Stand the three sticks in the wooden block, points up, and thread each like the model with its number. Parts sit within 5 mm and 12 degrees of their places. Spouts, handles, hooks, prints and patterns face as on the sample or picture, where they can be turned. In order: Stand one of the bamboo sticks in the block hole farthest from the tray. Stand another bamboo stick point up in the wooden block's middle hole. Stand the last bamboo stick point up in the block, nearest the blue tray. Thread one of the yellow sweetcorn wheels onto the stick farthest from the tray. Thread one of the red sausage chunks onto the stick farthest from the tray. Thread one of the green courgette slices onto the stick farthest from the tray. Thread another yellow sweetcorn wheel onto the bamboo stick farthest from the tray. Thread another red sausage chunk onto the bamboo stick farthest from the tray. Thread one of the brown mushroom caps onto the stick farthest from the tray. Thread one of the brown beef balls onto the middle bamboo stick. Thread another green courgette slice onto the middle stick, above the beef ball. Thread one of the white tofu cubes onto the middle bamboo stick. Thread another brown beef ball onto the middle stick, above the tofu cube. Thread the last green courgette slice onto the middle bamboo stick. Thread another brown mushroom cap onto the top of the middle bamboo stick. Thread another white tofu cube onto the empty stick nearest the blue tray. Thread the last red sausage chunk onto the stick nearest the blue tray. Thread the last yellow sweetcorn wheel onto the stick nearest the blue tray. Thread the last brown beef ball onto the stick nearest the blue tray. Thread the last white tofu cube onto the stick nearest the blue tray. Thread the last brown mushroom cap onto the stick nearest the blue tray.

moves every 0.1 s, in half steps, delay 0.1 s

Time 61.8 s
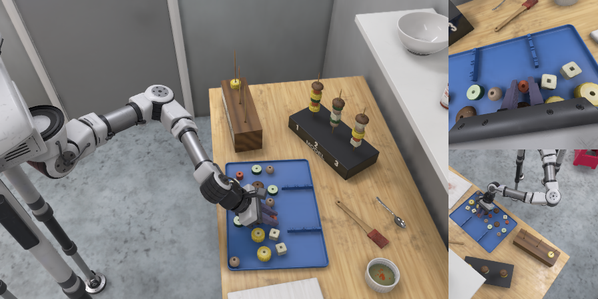C547 R525753413571570501502500400020e438705489

hold
R497472504e498478508
R493444513e493464515
R482430539e471454533
R471438568500498500500
R460444590500496500500
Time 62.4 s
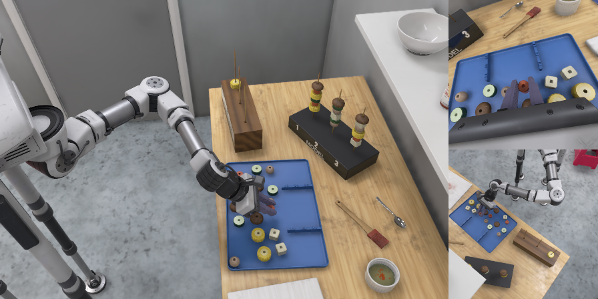C547 R522742420571570502502500400020e432697495

R457448596500496500500
R457450598500496500500
R459450598500496500500e404462545
R461450598500496500500e398460542
R463450599
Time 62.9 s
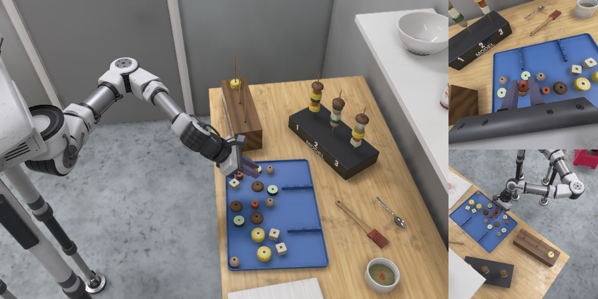C547 R511728445572570504506500400020e408688509

R464452601500496502500
R468448602
R470450602500496500500
R472450603500496500500
R474450603500496500500e420472501
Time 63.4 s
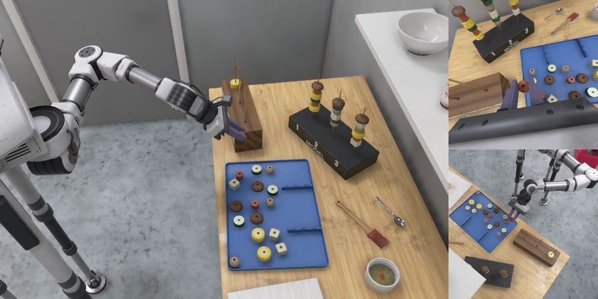C547 R502716471571570506509500400020e383681513

R476450603500496500500
R480450604500496500500
R482452604500496500500
R482448604502496500500
R482448604502496500500
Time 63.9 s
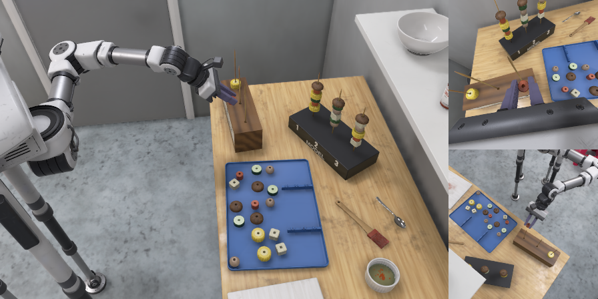C547 R496703497571570509512500401020e368677512

R482450604500496500500
R482450604500496500500
R482450604500496500500
R483452601500496500500
R485458587500496498500
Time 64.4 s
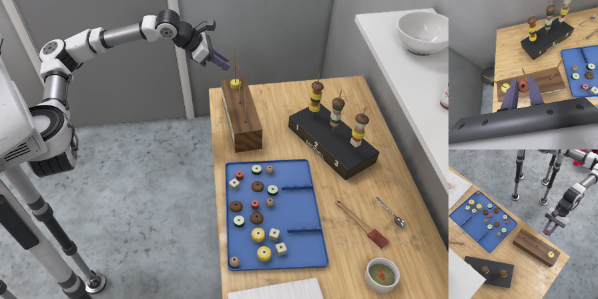C547 R491690524570571510515500401020e364675511

R488468565
R493482535502498500500
hold
hold
R500500500
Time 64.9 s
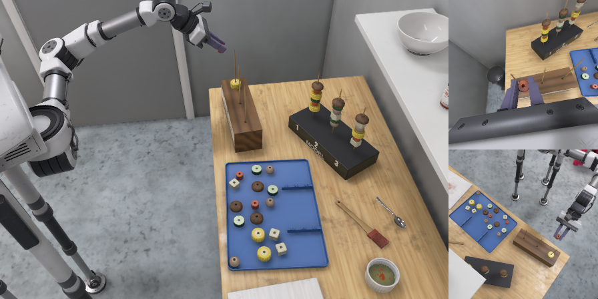C547 R490685532570570512517500401020e365674511

R503500505500500500507
R523502521
R541504539
R550510548
R546514546
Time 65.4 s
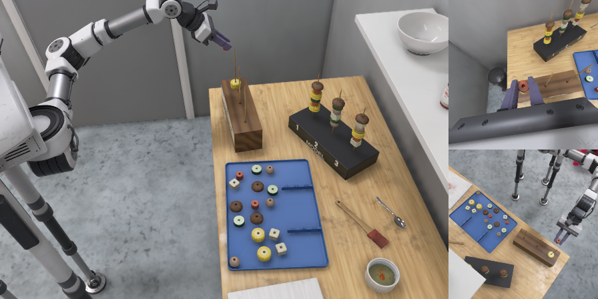C547 R496686539570571511516500401020e372674512

R529524528
R512534512
R502538502
R500534500
R500528500
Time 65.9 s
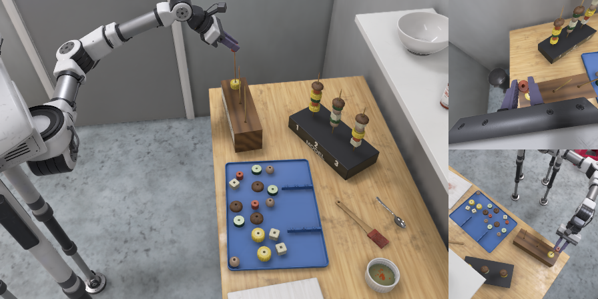C547 R500693543571570512517501401020e375678513

hold
hold
hold
R500530500
R500550500
R498566500
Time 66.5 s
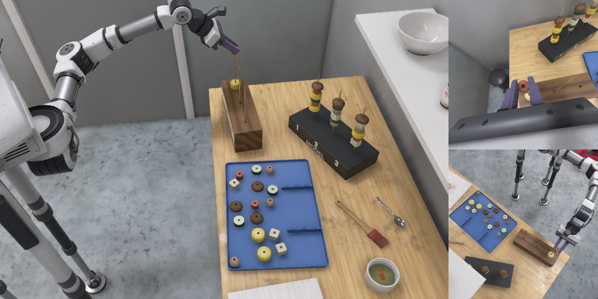C547 R500696543571570512517501401020e375680513

R498570502
R498572502
R500570502
R500570500
R498570500
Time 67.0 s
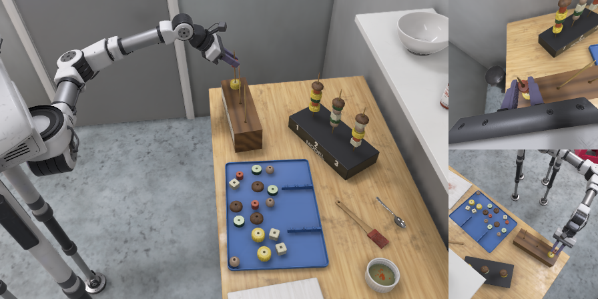C547 R500711543571570512517501401020e373688513

R498570500
R498566500
R500558500
R500546500
R500530502
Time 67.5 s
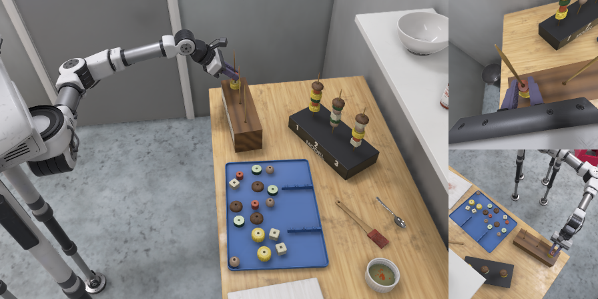C547 R500724543571570512517501401020e372694512

hold
hold
hold
R500506500498500502515
R500502500
hold
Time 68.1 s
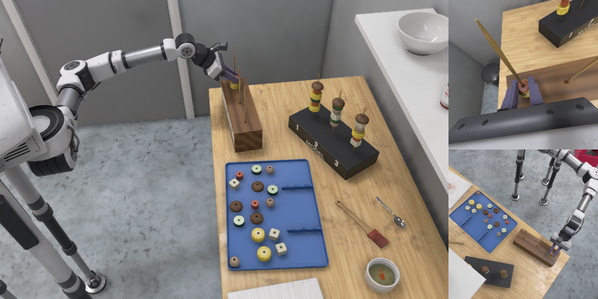C547 R500726543570570512517500401020e372695512

hold
hold
R500498500
hold
hold
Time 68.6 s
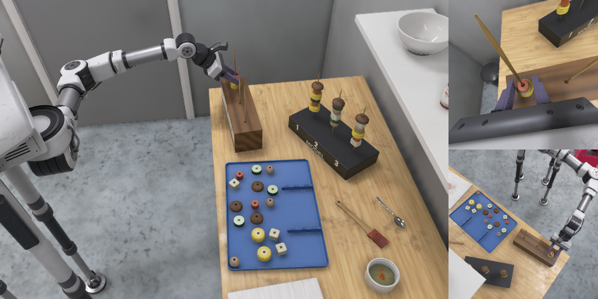C547 R500726543570570512517500401035e372695512

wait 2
R496484499
R494468499
R494462501
R496468499500500502500
R496480499
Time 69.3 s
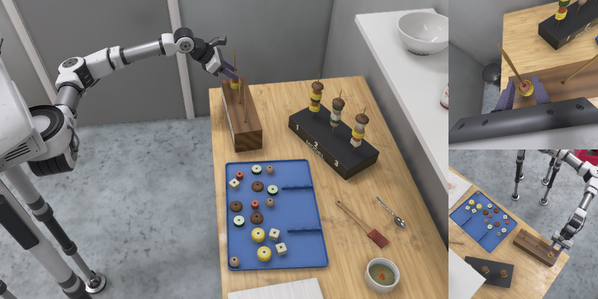C547 R499719543570571512517500401035e372691513

R498492500
hold
R502502500500500500475
hold
R500500500
hold
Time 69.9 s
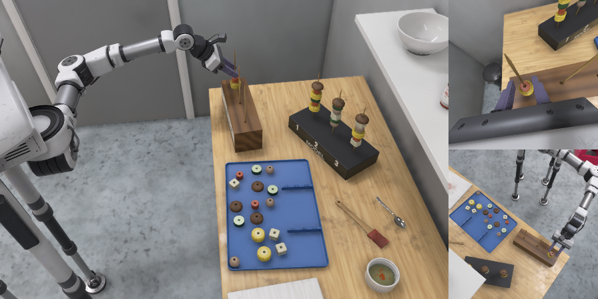C547 R499718543569571512517500401035e372690513

hold
hold
R500502500
R500508500
R502514500
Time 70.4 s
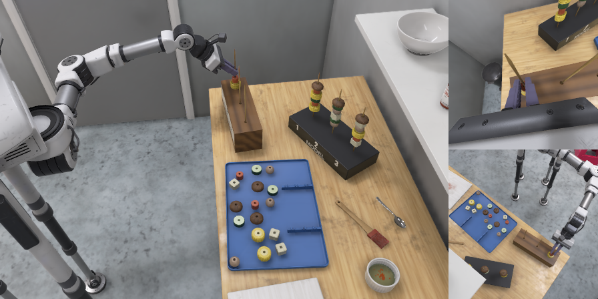C547 R499718543569571512517500401010e372690513

R504516501
R504516501500500498500
R502518500
R502516500
R502518500
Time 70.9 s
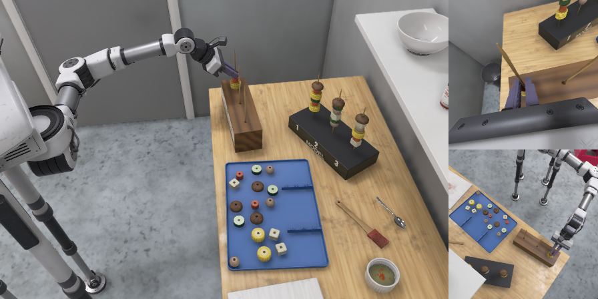C547 R499721543570570512517500401010e372693512

hold
hold
hold
R496502499
R490492498
R475478493
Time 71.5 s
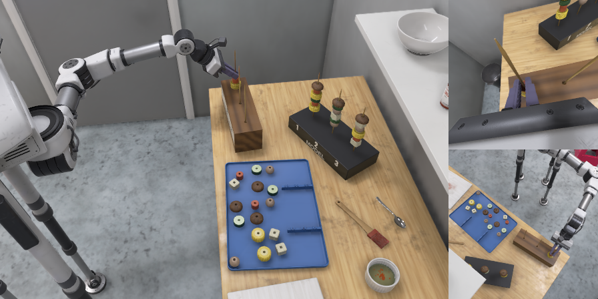C547 R499722543570570512517500401010e371692512

R459466482500498500534
R458466451500496500500
R470474421500492500500
R487484400500490500500
R496490395500490500500
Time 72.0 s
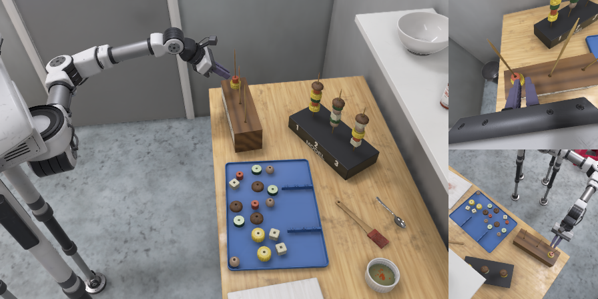C547 R491715531570570515521500402017e361687511

R504498393500490502500e507488503
R510502394500490502500e523492506
R516506393500490500500e535492507
R520512394500490500500
R526520397498488500500
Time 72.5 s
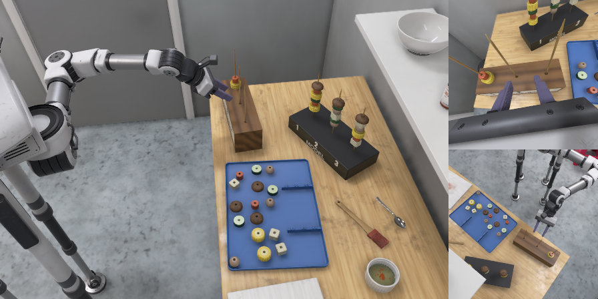C547 R493715504568570522530501404044e367684512

R533524402498488500500
R539532406500490500500
R542536408500490500500
R546540411500490500500
R549542414500492500500
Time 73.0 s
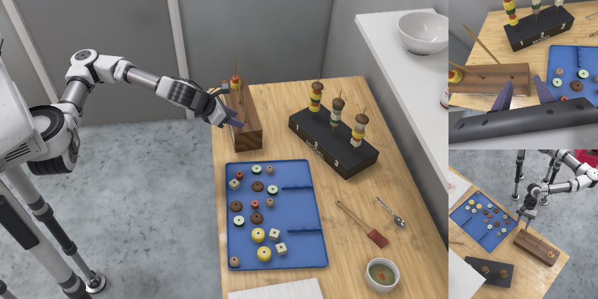C547 R502722480566570528539500408044e391687512

R551544416500492500500
R551546416500490500500e612516469
R551546416500490500500
R551544416500492500500
R550544418500492500500
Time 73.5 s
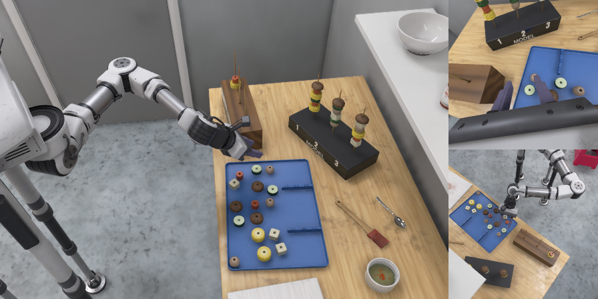C547 R516734458563570533546500411044e420693504

R550542422500492500500
R541536433500492500500
R530526449500494500500
R515514472
hold
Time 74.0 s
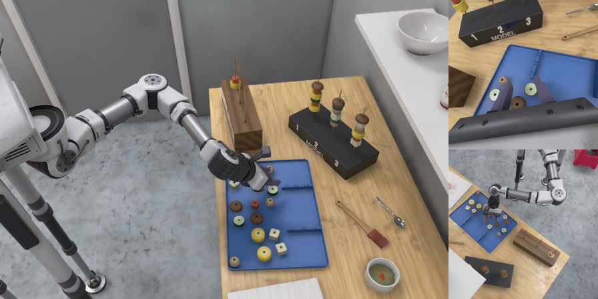C547 R526743441561570537552500414044e437698492

R500500498
hold
R500502500
R500518502
R500534502
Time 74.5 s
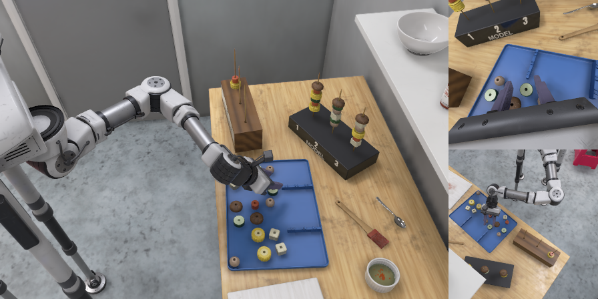C547 R526743441561570537552500414044e437699492

R500544502
R502542502
R500536500
R500526498
R500514500
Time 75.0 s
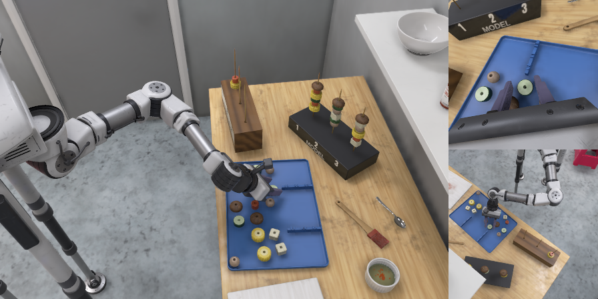C547 R527753441561570537552500414044e436704491

hold
hold
R500500500500500500497
R500500500500500500496
hold
hold
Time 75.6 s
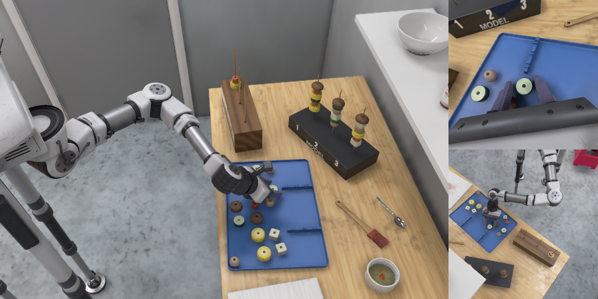C547 R527754441561570537552500414040e436704491

R500500500500500500497
hold
R500500500500500500497
hold
R500500500500500500497
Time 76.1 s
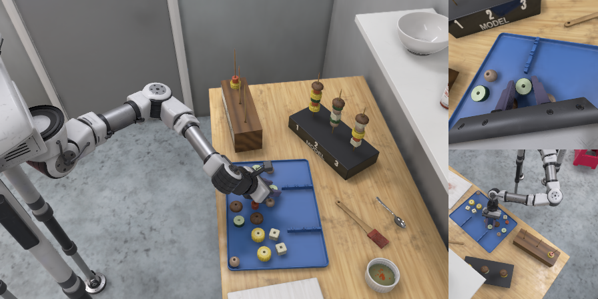C547 R527754441561570537552500414033e436704491

hold
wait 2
R498472502
R494444509e493464515
R482426529500504500500
R472428550500508500500
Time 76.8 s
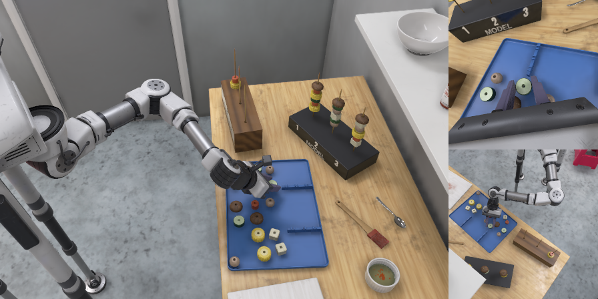C547 R525745443562570536551500414033e434698494

R463432566500510500500
R457434573500510500500
R455436577500512500500
R455436577500512500500
R455438577500512500500
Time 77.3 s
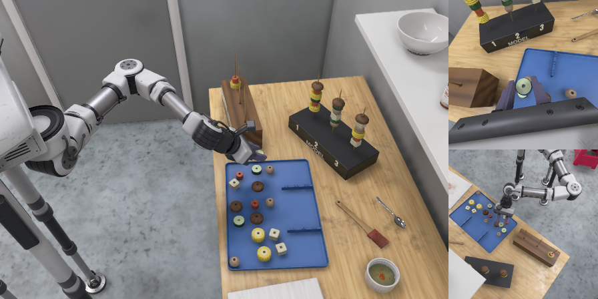C547 R514728462565570530542500409033e412689507

R457436577500510500500
R457436577500510500500
R456436579500512500500
R456440579500512500500
R460440582500510500500
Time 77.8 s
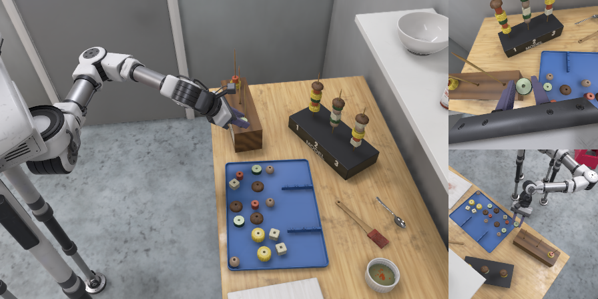C547 R502712482568570523533500405033e385683513

R463442585500510500500
R467444587500510500500
R469448590500510500500
R474450593500510500500
R477452597500508500500
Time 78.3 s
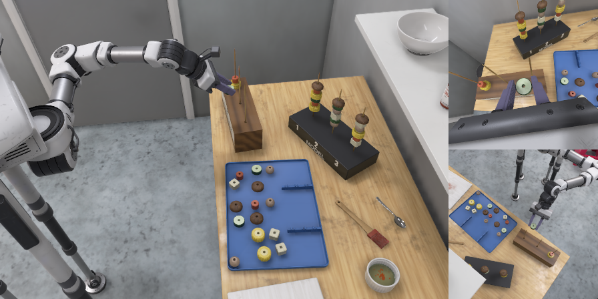C547 R494698504569570517524500403033e368680512

R481454598500508500500
R485458599500508500500
R489462598500506500500
R494470582502504500500
R496478562502504500500
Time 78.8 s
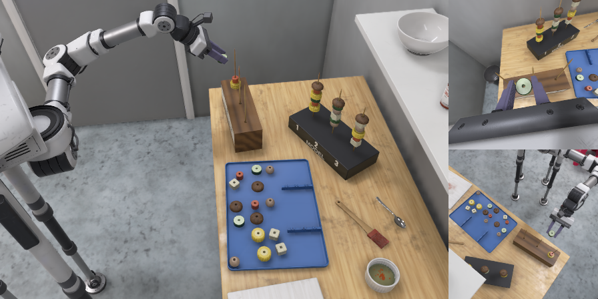C547 R490687528570570513518500402033e365680512

R498488534
hold
R500500500
R500500500
R504500503500500500497
R517502518
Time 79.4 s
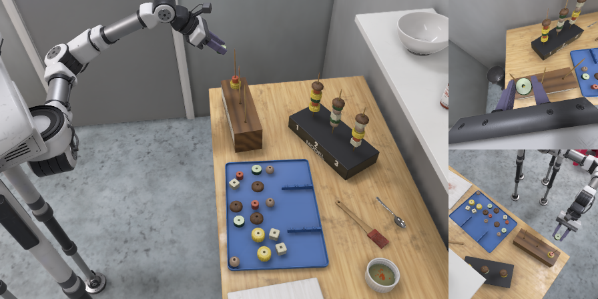C547 R490686533570570512517500401033e366679512

R533502531
R545504543
R546506546500500500497
R534514535
R521524520
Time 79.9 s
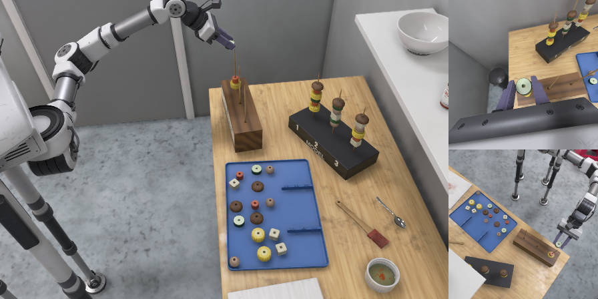C547 R499687541570570512516500401032e377679513

R508530510
R502532502
R500530500
R498530500
R500522502
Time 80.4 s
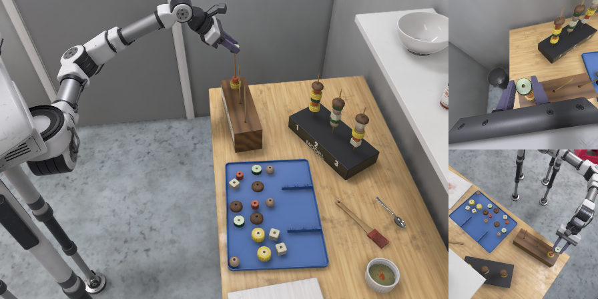C547 R500694543570570512517500401032e377683513

hold
hold
hold
R498524498
R498550498
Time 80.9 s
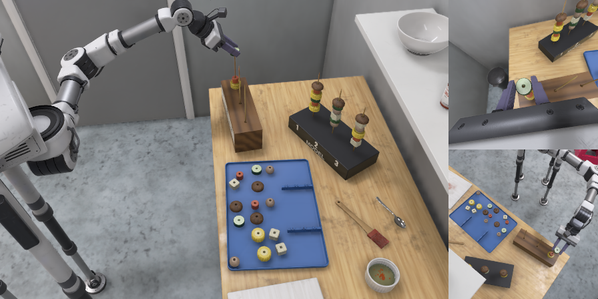C547 R500697543570570512517500401032e376685513

R496578499
R496588499
R496584499
R498572500
R500556500
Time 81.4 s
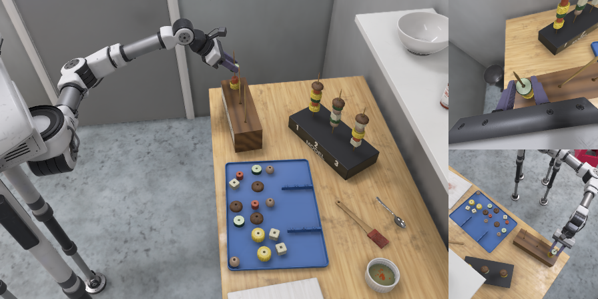C547 R499716543570570512517500401032e373695512

R500542498
R500524500
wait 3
R500502500500500500513
hold
hold
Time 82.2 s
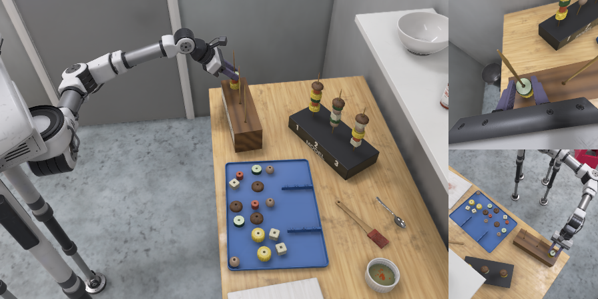C547 R499721543570570512517500401032e373698512

hold
hold
hold
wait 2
R480478496
R457460490
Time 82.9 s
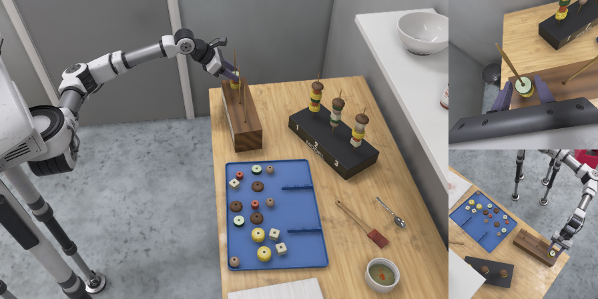C547 R499721543570570512517500401045e372697512

R439460470
R442480444
R466502414
R492516395
R510524384
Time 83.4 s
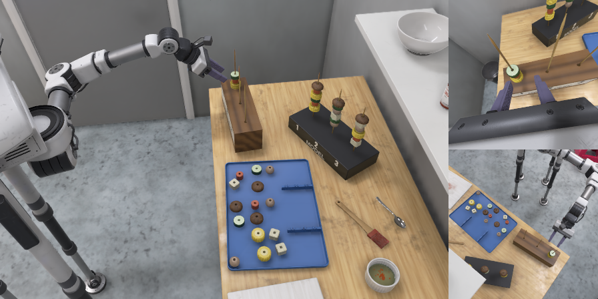C547 R488716529570570513517501401045e359696510

R518524385
R520524384
R522524386
R522524386
R524524386
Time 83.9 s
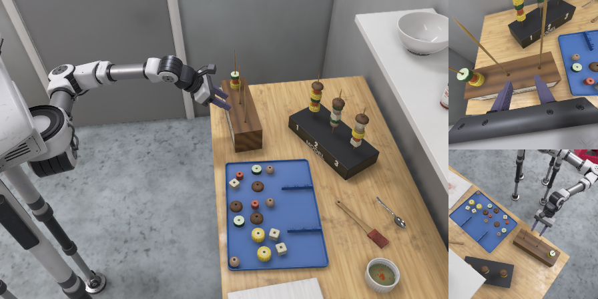C547 R493722500570570513517501401045e366698511

R524524386
R524524386
R522522386
R522524386
R522524386
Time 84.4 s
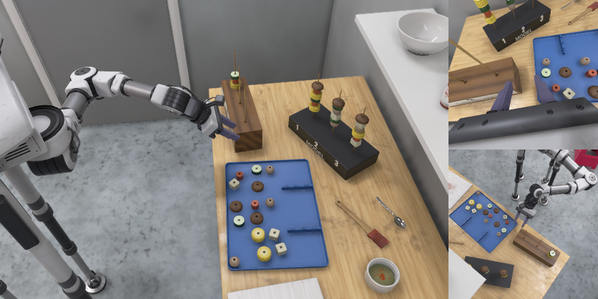C547 R499728471570570512517500401045e385702511

R522524386
R523524388
R523524388e610510468
R524524386
R522522386
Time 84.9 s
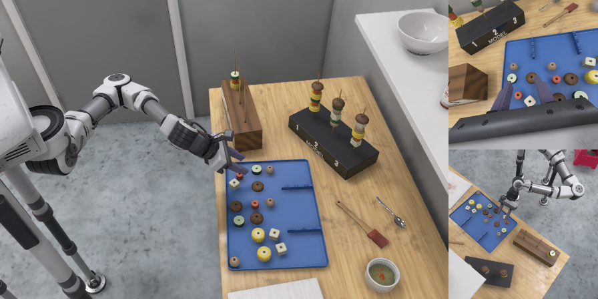C547 R505734442570570512517500401045e412706505

R522524386
R523524388
R523524388
R521522392e590512424
R518518408e574504431
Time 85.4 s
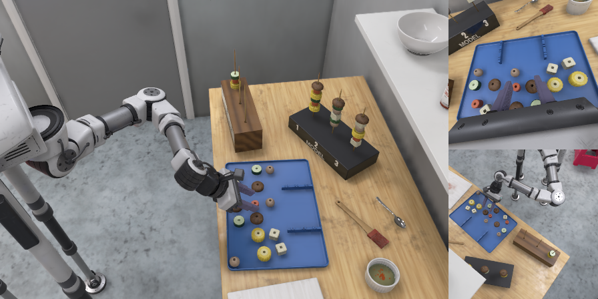C547 R511740413570570512517500401045e438711487

R514514429
R508508461
R503504486
hold
hold
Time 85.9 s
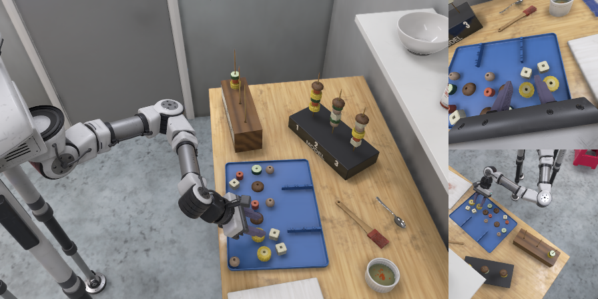C547 R513743401571570512517500401045e446711479

R500516500
R500534500
R500544502
R502542502
R500534500
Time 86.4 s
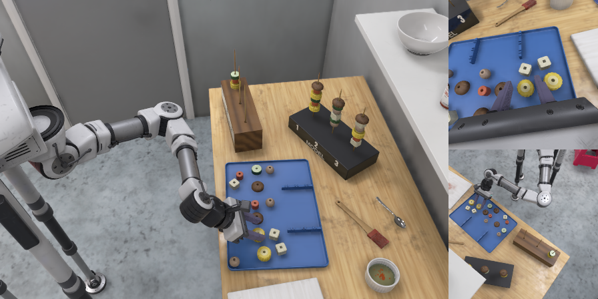C547 R514750401571570512517500401045e444715479

R500526498
R500514500
R500506500
hold
R500500500500500502495
R500500500
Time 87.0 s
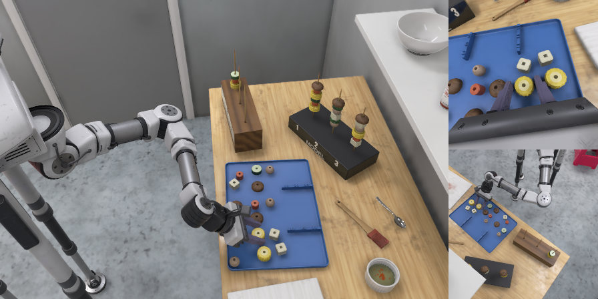C547 R514754401570570512517500401045e443716479

R500500500500500500495
hold
R500500500500500500495
hold
R500498500500500500495
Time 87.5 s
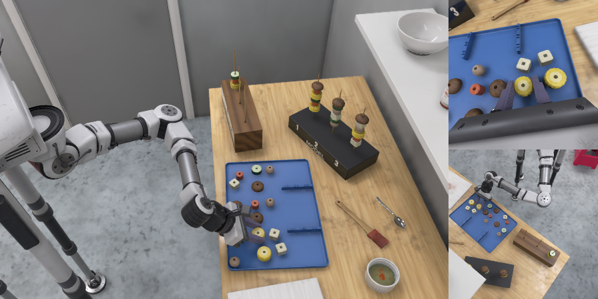C547 R514754401570570512517500401036e443716479

hold
R500500500500500500495
R500500500500500500504
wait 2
R499472504500500500506
R497446514
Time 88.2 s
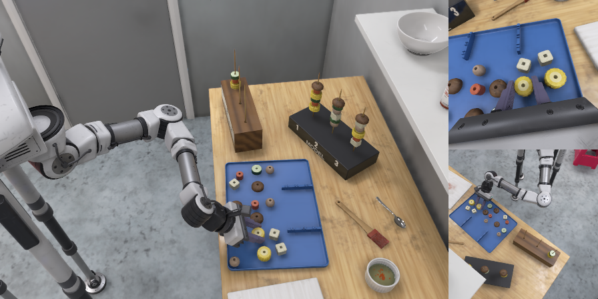C547 R513752401570570512517500401035e443716479

R492432541
R488438571
R484444593
R483450601
R482454603
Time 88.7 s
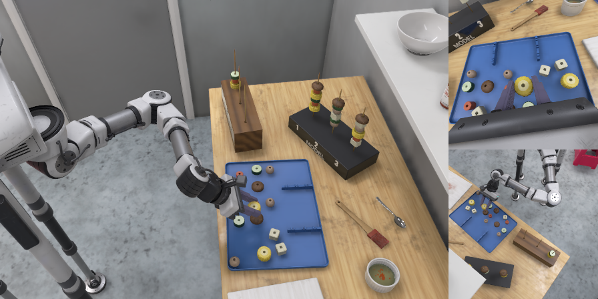C547 R510737419570570512517500401035e432708493

R482454603e413470563
R482454603e410470556
R482454603
R484454603
R484454603
